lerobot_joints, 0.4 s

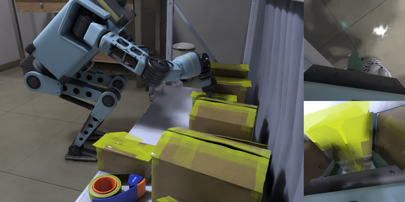R joints 106 20 -70 77 39 -82 68, 718 -129 395, 37 -10 -93, 25 97 0, 84. L joints 53 56 -50 129 38 -85 89, 355 257 294, -2 -2 -100, -50 87 -1, 0. Torso joints 31. Base. Camera 477 -1319 899, -5 92 -40, 100 6 0
{"right_j1.pos": 106.3, "right_j2.pos": 19.6, "right_j3.pos": -70.4, "right_j4.pos": 77.3, "right_j5.pos": 39.0, "right_j6.pos": -82.2, "right_j7.pos": 68.4, "right_grip.pos": 76, "left_j1.pos": 52.7, "left_j2.pos": 55.6, "left_j3.pos": -50.4, "left_j4.pos": 129.3, "left_j5.pos": 37.8, "left_j6.pos": -84.5, "left_j7.pos": 89.2, "left_grip.pos": 0, "t1.pos": 30.8, "forward.pos": 0.0, "left.pos": 0.0, "turn_left.pos": 0.0}

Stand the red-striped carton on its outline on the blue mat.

{"right_j1.pos": 109.6, "right_j2.pos": 12.0, "right_j3.pos": -68.9, "right_j4.pos": 58.5, "right_j5.pos": 39.9, "right_j6.pos": -75.3, "right_j7.pos": 59.6, "right_grip.pos": 75, "left_j1.pos": 52.7, "left_j2.pos": 55.6, "left_j3.pos": -50.4, "left_j4.pos": 129.3, "left_j5.pos": 37.8, "left_j6.pos": -84.5, "left_j7.pos": 89.2, "left_grip.pos": 0, "t1.pos": 30.8, "forward.pos": 0.1, "left.pos": -0.1, "turn_left.pos": 0.0}
